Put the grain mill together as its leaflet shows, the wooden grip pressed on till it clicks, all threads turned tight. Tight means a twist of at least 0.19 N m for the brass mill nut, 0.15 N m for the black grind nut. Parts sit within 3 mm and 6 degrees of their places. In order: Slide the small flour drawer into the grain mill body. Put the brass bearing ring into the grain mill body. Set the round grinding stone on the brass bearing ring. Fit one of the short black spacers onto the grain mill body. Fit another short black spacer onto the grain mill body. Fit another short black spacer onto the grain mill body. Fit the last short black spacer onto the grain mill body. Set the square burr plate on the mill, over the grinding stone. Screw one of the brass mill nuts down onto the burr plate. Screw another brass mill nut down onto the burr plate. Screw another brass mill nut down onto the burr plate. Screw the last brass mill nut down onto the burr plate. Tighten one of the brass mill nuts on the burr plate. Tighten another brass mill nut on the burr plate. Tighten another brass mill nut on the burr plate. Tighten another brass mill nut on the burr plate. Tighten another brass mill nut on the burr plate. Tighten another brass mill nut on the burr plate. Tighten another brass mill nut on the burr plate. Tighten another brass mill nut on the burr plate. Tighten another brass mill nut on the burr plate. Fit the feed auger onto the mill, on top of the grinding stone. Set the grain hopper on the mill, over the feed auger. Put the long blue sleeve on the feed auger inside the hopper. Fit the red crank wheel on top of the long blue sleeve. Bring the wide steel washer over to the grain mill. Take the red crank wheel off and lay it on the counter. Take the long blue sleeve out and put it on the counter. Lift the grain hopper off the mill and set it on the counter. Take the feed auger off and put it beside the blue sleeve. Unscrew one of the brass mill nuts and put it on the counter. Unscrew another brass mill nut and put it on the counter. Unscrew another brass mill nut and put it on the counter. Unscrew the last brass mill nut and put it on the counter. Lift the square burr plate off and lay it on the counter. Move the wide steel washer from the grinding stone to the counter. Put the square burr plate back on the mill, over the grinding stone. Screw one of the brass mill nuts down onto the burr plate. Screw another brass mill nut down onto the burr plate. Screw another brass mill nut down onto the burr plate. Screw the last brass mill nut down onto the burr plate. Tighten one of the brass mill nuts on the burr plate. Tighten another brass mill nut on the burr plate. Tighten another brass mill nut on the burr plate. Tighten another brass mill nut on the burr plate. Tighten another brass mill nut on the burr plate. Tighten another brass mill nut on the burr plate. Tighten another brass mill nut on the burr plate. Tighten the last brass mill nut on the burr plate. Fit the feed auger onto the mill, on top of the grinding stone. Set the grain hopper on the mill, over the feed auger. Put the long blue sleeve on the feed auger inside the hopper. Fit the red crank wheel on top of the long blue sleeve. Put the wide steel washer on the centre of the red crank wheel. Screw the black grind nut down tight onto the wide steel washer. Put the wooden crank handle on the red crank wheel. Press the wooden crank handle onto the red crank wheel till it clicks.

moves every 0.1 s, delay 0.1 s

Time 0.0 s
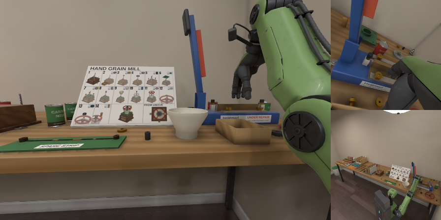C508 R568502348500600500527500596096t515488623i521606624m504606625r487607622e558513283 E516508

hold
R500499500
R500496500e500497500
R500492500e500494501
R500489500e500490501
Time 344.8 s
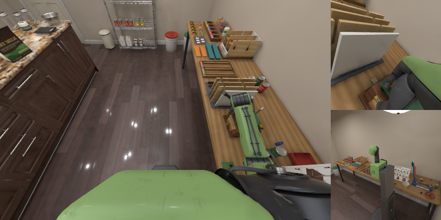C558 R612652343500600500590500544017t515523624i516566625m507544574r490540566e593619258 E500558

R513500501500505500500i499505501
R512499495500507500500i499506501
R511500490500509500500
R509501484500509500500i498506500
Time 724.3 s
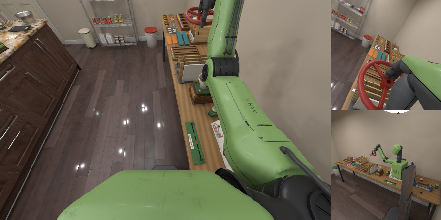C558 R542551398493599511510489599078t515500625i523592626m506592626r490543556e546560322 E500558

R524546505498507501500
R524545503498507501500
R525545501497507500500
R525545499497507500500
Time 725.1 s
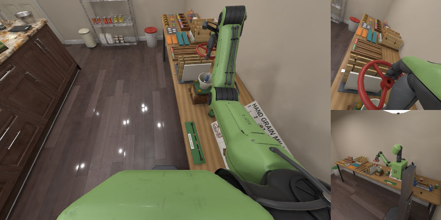C558 R563590399494600505530497595078t515500625i523592626m506592626r490543556e557585314 E500558

R524543490497506498500
R521540490498505498500
R513534493499503499500
R507527496
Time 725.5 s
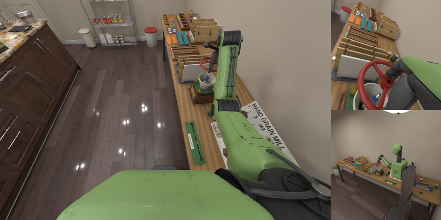C558 R572610395496600502537500593078t515500625i523592626m506592626r490543556e563597307 E500558

R502515498500501500500
hold
hold
hold
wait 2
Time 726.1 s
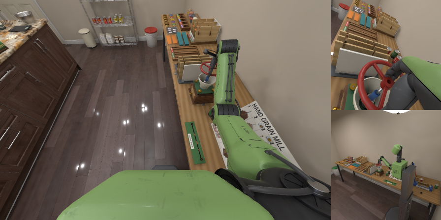C558 R573614394496600502538500592078t515500625i523592626m506592626r490543556e563599305 E500558

R500498499
hold
R500498500
hold
hold
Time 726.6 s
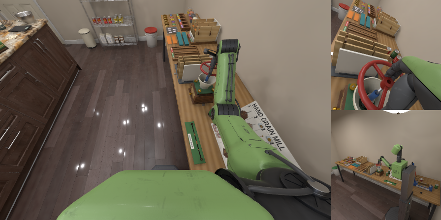C558 R573614394496600501538500592078t515500625i523592626m506592626r490543556e563599305 E500558

R500503499
R500508499
R500510499
R499509500
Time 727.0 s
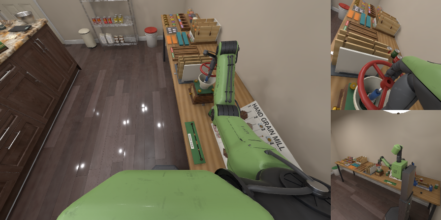C558 R573616394497600501538500592078t515500625i523592626m506592626r490543556e563600305 E500558

R499508500
R500508500
hold
R500501499
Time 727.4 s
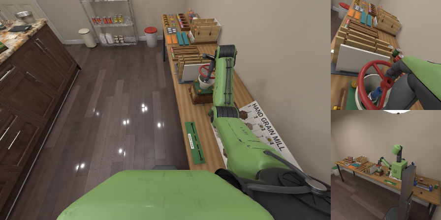C558 R573620395496600501538500592078t515500625i523592626m506592626r490543556e563601304 E500558

hold
hold
R500506500
R500513500
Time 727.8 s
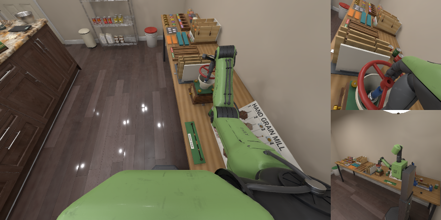C558 R573621394496600502538500592078t515500625i523592626m506592626r490543556e563602303 E500558

R500516499500499500500
R500512499500499499500
R499507499
hold
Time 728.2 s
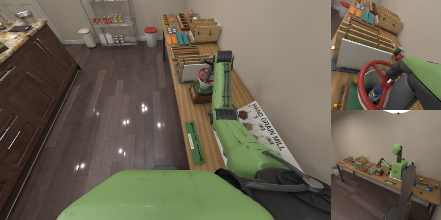C558 R573627394497600501537500593078t515500625i523592626m506592626r490543556e563603302 E500558

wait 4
R499500500500500500500
hold
hold
Rt500514501i500492500m500492500
Rt501500500i500499500m500499500
R499498500t500499500i500502500m500501500
R499495500t500498500i500503500m500503500
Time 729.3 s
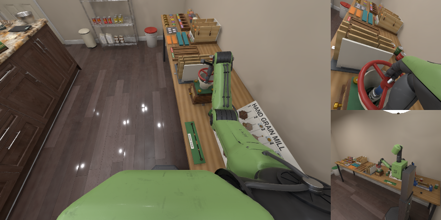C558 R573627394497600501537500593079t515499625i524593626m506593626r490543556e563604302 E500558

R499483500t500497500i500503500m500504500
R499471500t500493499i500505501m500510500r500499502
R500461500i500506500r500498506
R500461500i500506499r500497507
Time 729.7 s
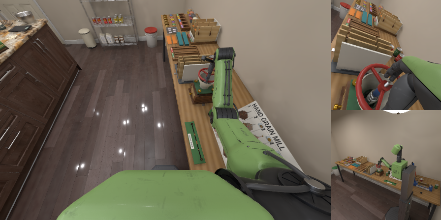C558 R573619394497600502537500593093t515492624i524599626m506601626r490543557e563600305 E500558

R500474500r500498506
R500490500r500499504
Ri500503499r500500503
Rm500500499
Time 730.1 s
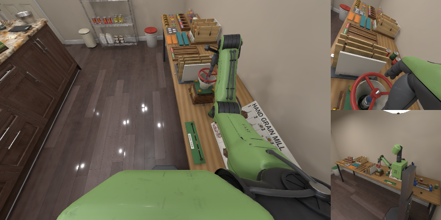C558 R573610394497600501537500593096t515490624i523600626m506604626r490540564e563597307 E500558

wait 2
Rm500499500
Rt500499500i498503499m499485499
Ri495503499m499454485
Rt500498499i493503498m499447465
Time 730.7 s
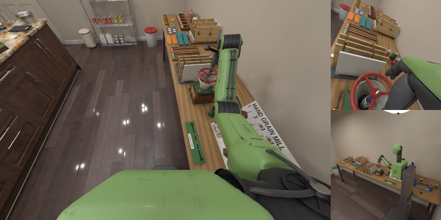C558 R573610394497600501537500593096t515490624i523603625m506600625r490540566e563597307 E500558

Ri494501499m501460454
Ri498501500m501483466
Ri499501500
Ri499500500m500499494
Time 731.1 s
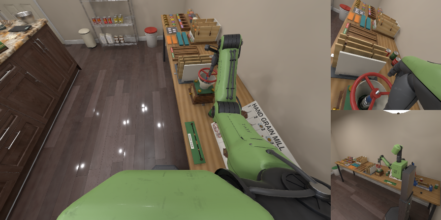C558 R573610394497600501537500593072t515488623i516606624m506545580r490540566e563597307 E500558

Rm500500498
hold
R500498500t500508502i500497501
R500484500t500516502i500489502
R500467500t500517497i500489501
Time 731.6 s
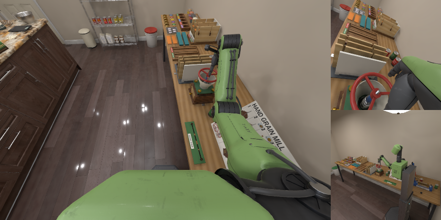C558 R573609394497600501537500593070t515489623i515605624m506544575r490540566e563597307 E500558

R499452501500499500500t500512494i500487497
R499446500t500510488i500489491
R499444500500498500500t501510486i501486483
R500444500500497500500t501512489i501489486
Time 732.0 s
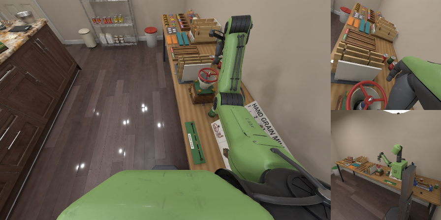C558 R573589395497600501536500593039t515510616i515585619m506544575r490540566e563584314 E500558

R500444500500497500500t500506493i501490491
R500444500500497500500i500497498
R498444501500495500500t500504499i500496500
R496444501500494500500t501505499i501496499m500500499r500500499
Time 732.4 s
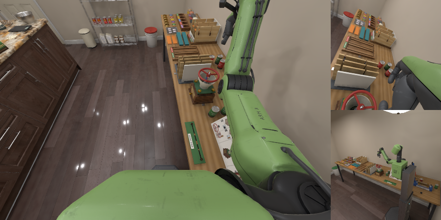C558 R573568395497600501533500595025t516519606i516574608m506544575r490540566e563571318 E500558

R493444501500493499500t500501500i500498500m500500499r500500501
R491446500500492499500t500502500i500496499r500500499
R490450498500492498500t501508498i502490497m500500497r500500498
R491457496500492498500t501500500i500499500m500500501r499500500
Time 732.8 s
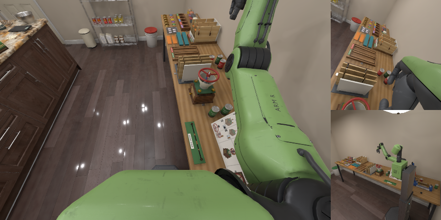C558 R570545395498600500523500597020t516522606i517571607m506544574r490540566e561549321 E500558

R494473497500495499500i499504501r500500501
Rt500496501m500500502
hold
R500501501
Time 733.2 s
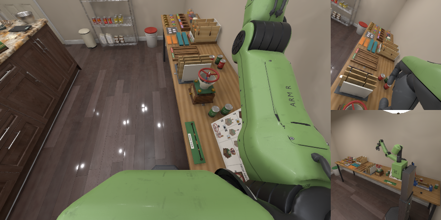C558 R568533394499600500516500599019t517523606i517571607m506544574r490540566e560537321 E500558

hold
B495500493
B486500479
R502499498 B475501461
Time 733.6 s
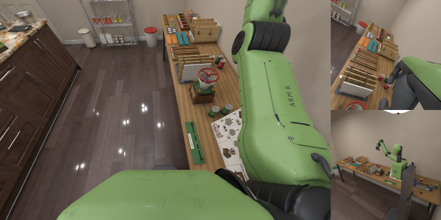C558 R568533394499600500516500599020t517523606i517571607m506544574r490540566e560538320 E500558

R504497494 B466502446
B458502436
R502497495 B454503431
R498498498500500500500 B453503428
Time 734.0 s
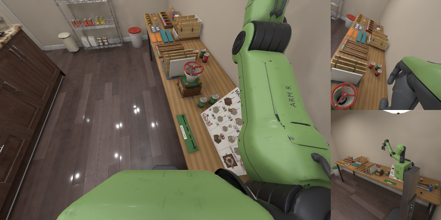C558 R569534394499600500516500599020t517523606i517571607m506544574r490540566e559538320 E500558

B455503430
B459503438
B466502449
R499501502 B475501464
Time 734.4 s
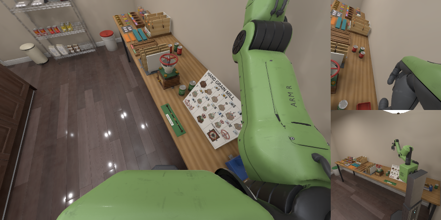C558 R569533394499600500516500599020t517523606i517571607m506544574r490540566e561537319 E500558

R497502503 B485501480
R496503505 B495500491
R496503506 B500500491
R499502504 B501500480
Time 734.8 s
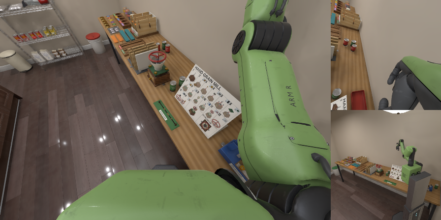C558 R568533394499600500516500599020t517523606i517571607m506544574r490540566e560538322 E500558

B500500466
R505498495 B500500454
B500500445
R501499499 B500500437
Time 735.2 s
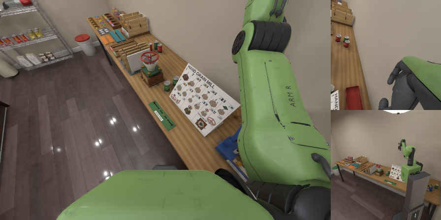C558 R568533394499600500516500599020t517523606i517571607m506544574r490540566e560538320 E500558

B500500430
B500500424
R501500499 B500500421
B500500419
